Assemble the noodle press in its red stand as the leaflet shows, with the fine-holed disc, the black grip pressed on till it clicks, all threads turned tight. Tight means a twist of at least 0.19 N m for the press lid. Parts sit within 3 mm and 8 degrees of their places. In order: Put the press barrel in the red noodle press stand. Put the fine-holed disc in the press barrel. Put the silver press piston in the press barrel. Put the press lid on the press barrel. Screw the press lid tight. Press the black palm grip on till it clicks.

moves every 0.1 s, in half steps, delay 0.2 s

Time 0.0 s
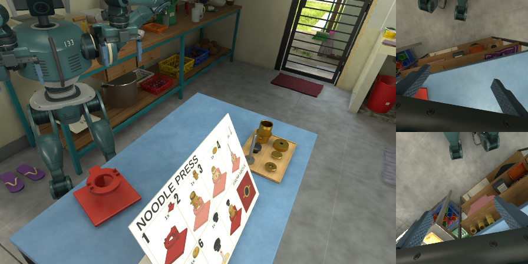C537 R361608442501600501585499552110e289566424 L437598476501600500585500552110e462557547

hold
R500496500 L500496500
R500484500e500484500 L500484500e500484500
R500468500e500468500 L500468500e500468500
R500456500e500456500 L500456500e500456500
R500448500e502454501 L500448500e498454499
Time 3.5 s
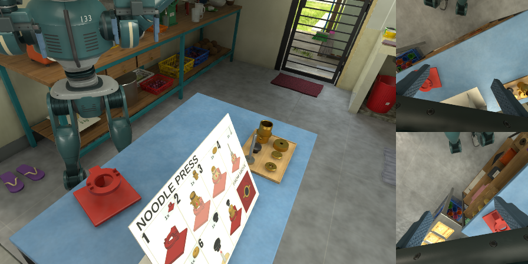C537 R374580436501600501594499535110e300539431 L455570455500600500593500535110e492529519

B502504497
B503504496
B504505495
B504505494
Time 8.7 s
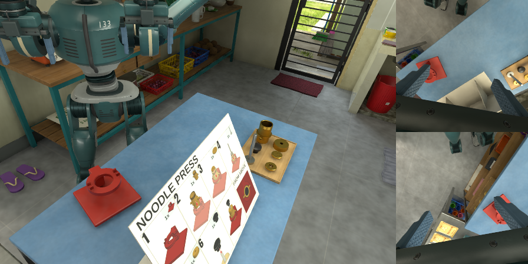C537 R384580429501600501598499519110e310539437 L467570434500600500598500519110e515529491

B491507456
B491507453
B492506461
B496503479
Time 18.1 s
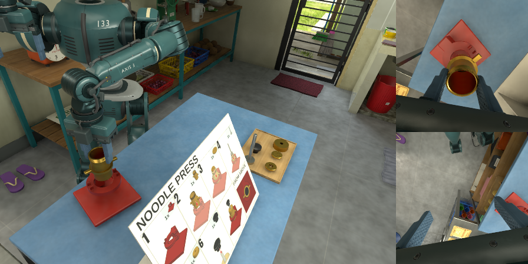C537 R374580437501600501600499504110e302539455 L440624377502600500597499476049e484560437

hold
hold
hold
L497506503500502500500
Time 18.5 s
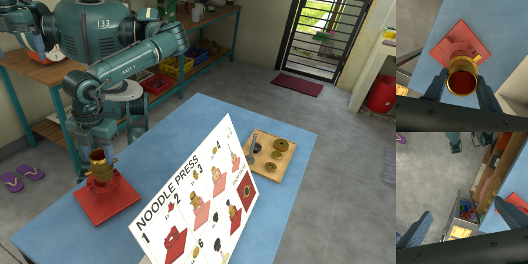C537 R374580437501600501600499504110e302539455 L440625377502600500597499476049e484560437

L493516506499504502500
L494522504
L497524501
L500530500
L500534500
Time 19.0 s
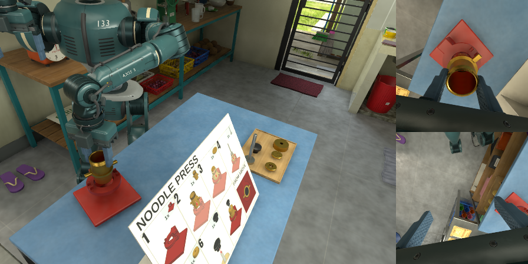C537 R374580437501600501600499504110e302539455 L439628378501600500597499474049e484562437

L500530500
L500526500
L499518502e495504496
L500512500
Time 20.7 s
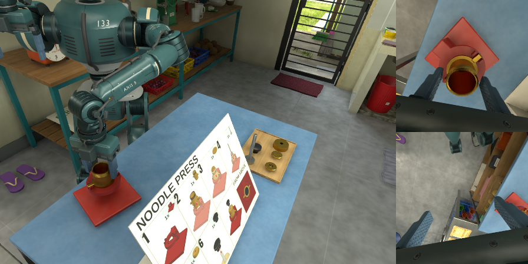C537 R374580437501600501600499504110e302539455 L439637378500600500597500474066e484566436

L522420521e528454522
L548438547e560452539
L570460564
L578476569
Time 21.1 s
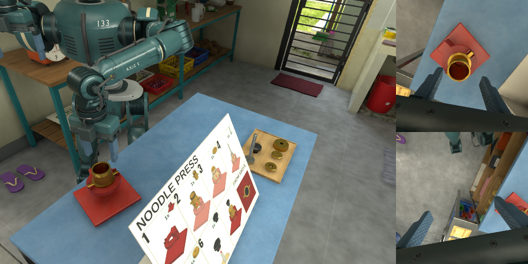C537 R374580437501600501600499504110e302539455 L444621383501600500597499475066e491556441

L583484567
L587488564
L588490560e574500568
L591492557e570504573
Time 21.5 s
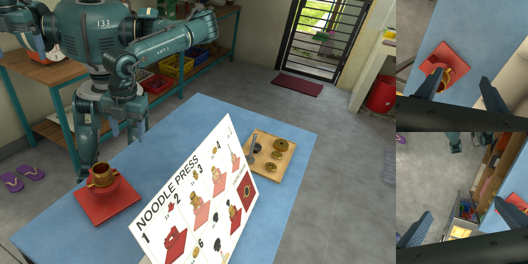C537 R374580437501600501600499504110e302539455 L461617396500600499597500475066e510554454

L593494554e564512572
L596496551e561520575
L598498547e554526575
L598498545e547530572
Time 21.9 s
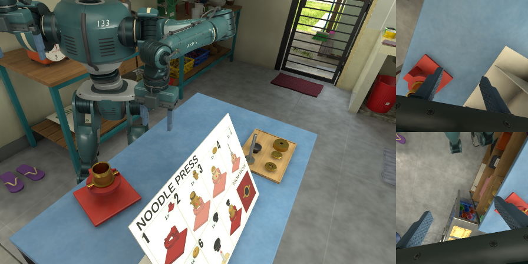C537 R374580437501600501600499504110e302539455 L478615407500600499597500475066e521555466

L601498544e541530572
L602498542
L601498537
L600500535
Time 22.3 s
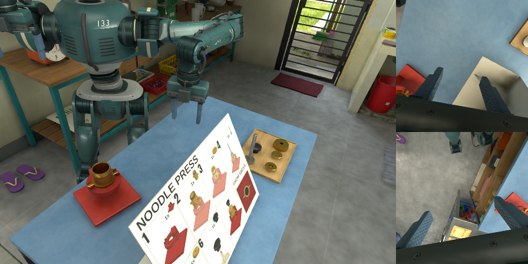C537 R374580437501600501600499504110e302539455 L500614416500600500597500475066e532561482

L603502534
L603504534
L603508532
L603512527
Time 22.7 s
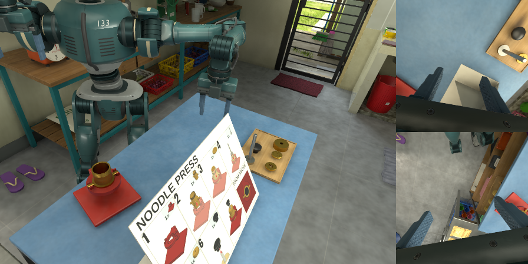C537 R374580437501600501600499504110e302539455 L521614423500600500597500475066e537569495

L603516523501500498490
L603520521
L603526517
L601532511
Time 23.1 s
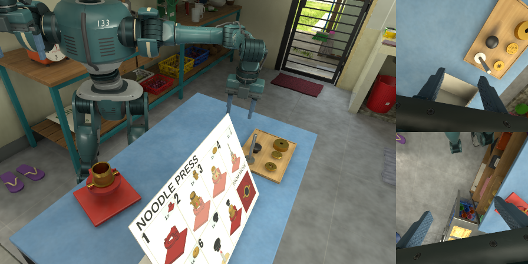C537 R374580437501600501600499504110e302539455 L543617429501600500597499475056e539575503

L600538507
L595546505
L590556501
L582566498
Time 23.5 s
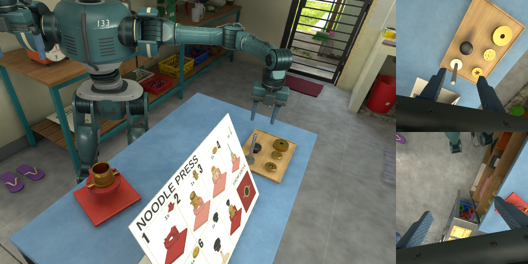C537 R374580437501600500600499504110e302539455 L565624432500600501597500475056e539576503

L569578495
L556586494
L539586494e484514447
L524578494
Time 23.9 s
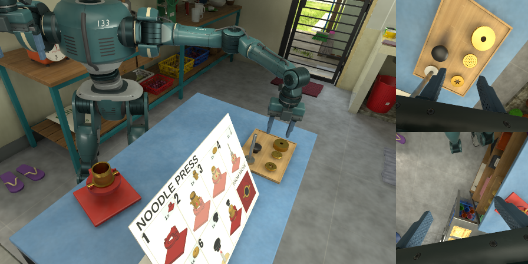C537 R374580437501600500600499504110e302539455 L582642432500600501597500474056e537576491

L511560494
L503542497
L501524498
hold
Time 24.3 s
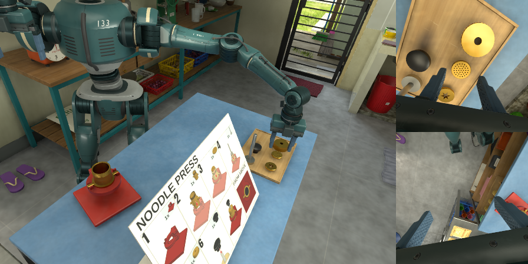C537 R374580437501600500600499504110e302539455 L585655431501600501597500474056e535580483

hold
hold
L496512499
L494522498
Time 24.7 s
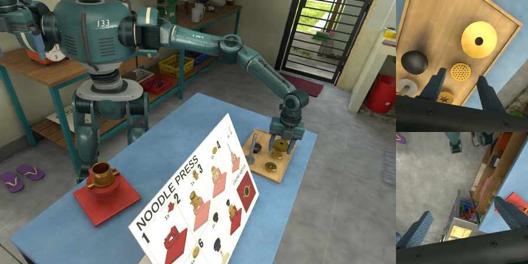C537 R374580437501600500600499504110e302539455 L585656431501600501597499474056e534581483

L496524499
L500518500498500499500
hold
L500502500
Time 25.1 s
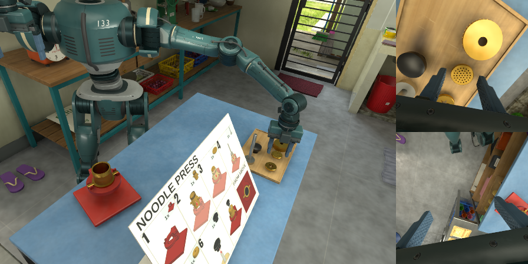C537 R374580437501600501600499504110e302539455 L585660431501600501597499474056e534582483

hold
L501500498500500500460
L500500500500500500460
L498500499500500500460
L500500500500500500460
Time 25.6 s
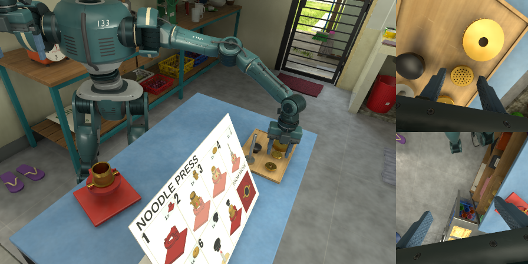C537 R374580437501600501600499504110e302539455 L585661431501600500597499474054e534583483

L500500500500500500490
L500500500500500500490
L500490500500500500490
L500470500
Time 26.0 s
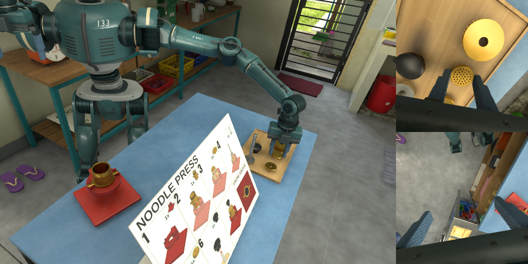C537 R374580437501600501600499504110e302539455 L585661431501600500597499474040e534583483

L496444500
L490420503
L473408504
L449412504
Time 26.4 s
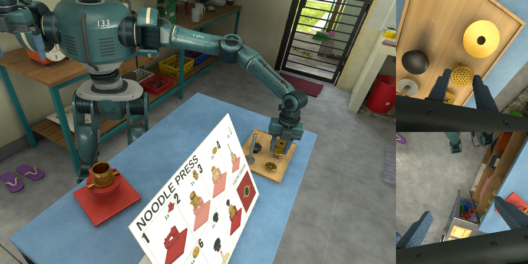C537 R374580437501600501600499504110e302539455 L584655431501600500597499474040e535580485

L428426504
L413438503
L406450500
L399460495
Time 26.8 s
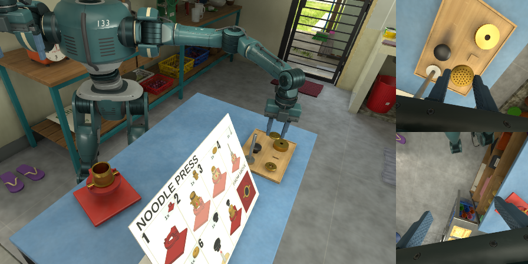C537 R374580437501600501600499504110e302539455 L575636432502600500597498474040e538576498

L396470491
L391478487
L393482484
L390486479
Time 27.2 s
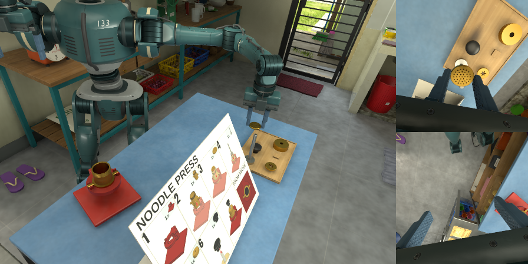C537 R374580437501600501600499504110e302539455 L554627431502600499597497475040e539578505

L392490475
L393492471
L395494467e490474449
L394498465e488468444
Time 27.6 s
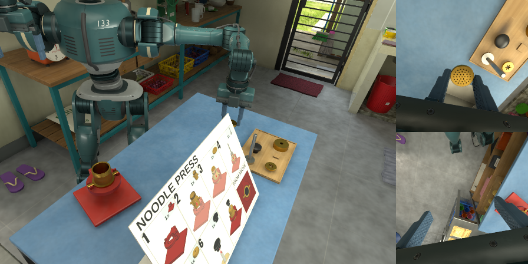C537 R374580437501600501600499504110e302539455 L532624427502600499597498475040e538576502

L396498464
L396500464
L399502463
L399502461
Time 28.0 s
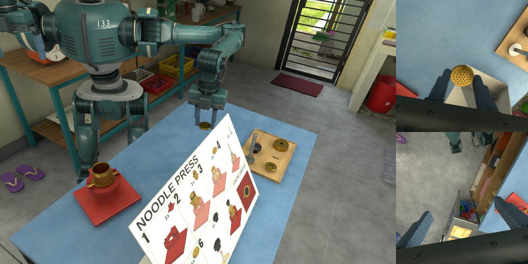C537 R374580437501600501600499504110e302539455 L510623419502600500597498475040e536570490

L399500456e460472422
L400500454e453474422
L403502451e445478421
L405502448e440484423
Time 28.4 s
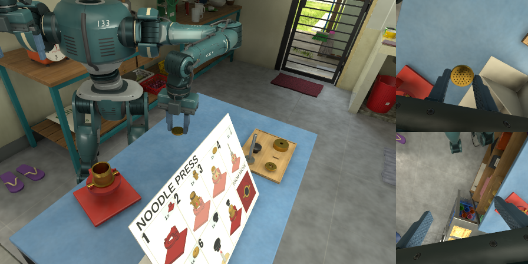C537 R374580437501600500600499504110e302539455 L488624411501600500597499475040e529565474

L405502446e433486424
L409502443e431492430
L410502439e422496431
L414502434e416502435
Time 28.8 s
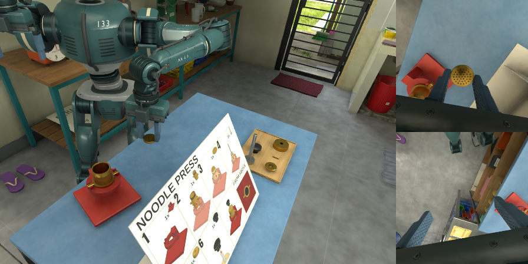C537 R374580437501600500600499504110e302539455 L465624399501600500597499474040e512561453

L419504434e415506443
L430506438e418512451
L444506446e428510463
L458508458
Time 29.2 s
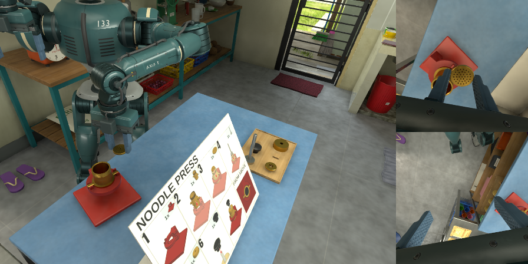C537 R374580437501600500600499504110e302539455 L449625387501600500597499475040e498561443

L475512471
L490518487
L499518497
hold
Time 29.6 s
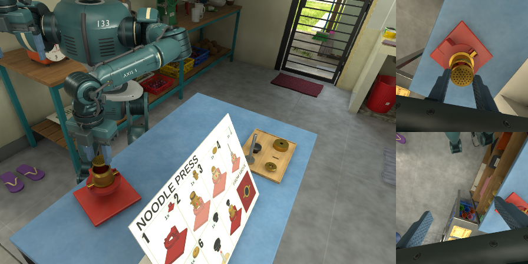C537 R374580437501600500600499504110e302539455 L439627378501600500597499475040e486564437

hold
hold
L503508499
L503518499
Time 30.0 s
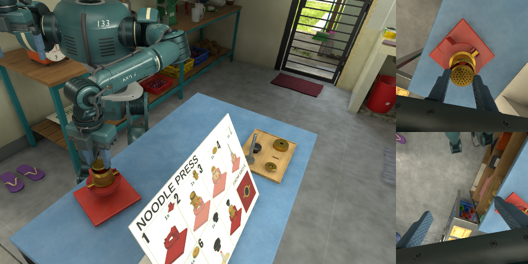C537 R374580437501600500600499504110e302539455 L439629378501600499597499474040e485565437

L503518499
L502512501
hold
L500502500
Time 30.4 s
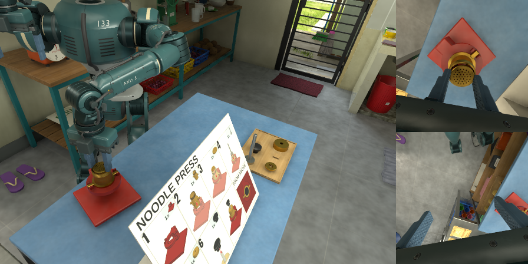C537 R374580437501600501600499504110e302539455 L439632378501600499597499474040e485567436

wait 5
L497500501
hold
hold
hold
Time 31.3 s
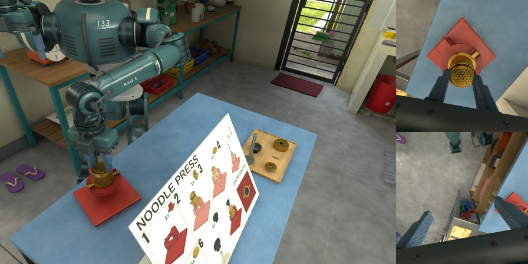C537 R374580437501600501600499504110e302539455 L439633378501600499597499474040e486567436

L500500500500500500516
hold
hold
hold
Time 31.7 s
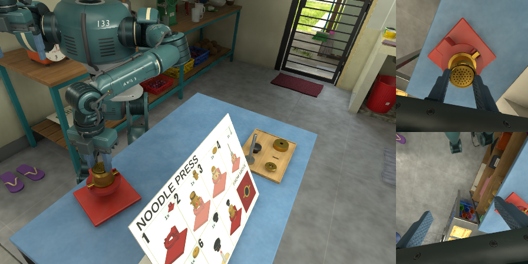C537 R374580437501600501600499504110e302539455 L439633378501600499597499474044e485567436

L503492503
L508478512
L525470529
L544472552e566472534
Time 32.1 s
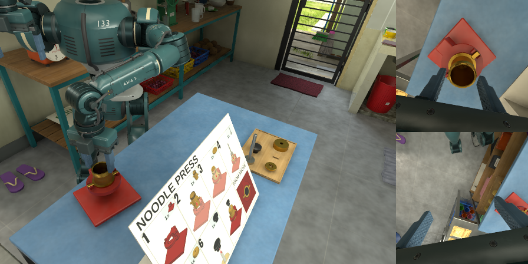C537 R374580437501600501600499504110e302539455 L439632378501600499597499474056e486567437

L563478565e582474547
L573484572e588484556
L578490569502500501500e586492561
L581492566
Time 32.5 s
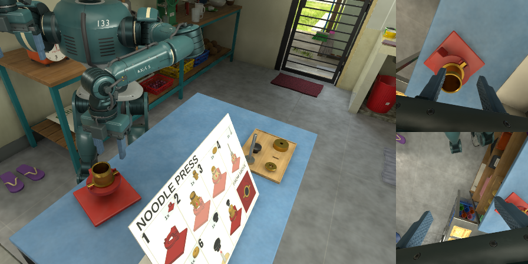C537 R374580437501600501600499504110e302539455 L447626387501600499597499474056e498562443

L587494562
L591496557
L591496553
L595498548e556512576
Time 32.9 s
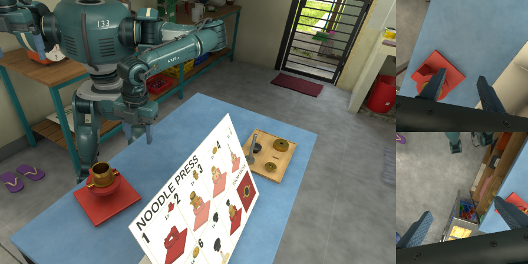C537 R374580437501600501600499504110e302539455 L465624401500600499597499474056e516561457

L597498544e551516578
L597500542e544522575
L599500539503500499474e537520575
L598500536
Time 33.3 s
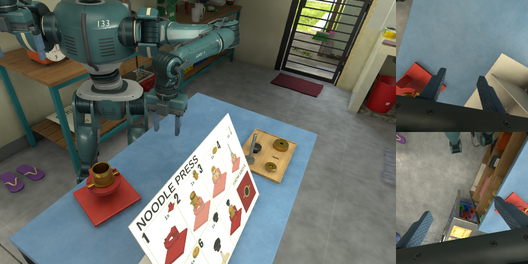C537 R374580437501600501600499504110e302539455 L485624411500600499597499474056e529565473

L600500535
L602500531
L601500527
L603500521
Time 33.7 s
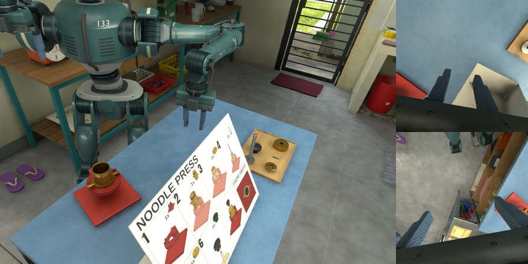C537 R374580437501600501600499504110e302539455 L506624419501600500597499474036e536570489

L603502517
L603504510
L603506506
L601506499500500500500
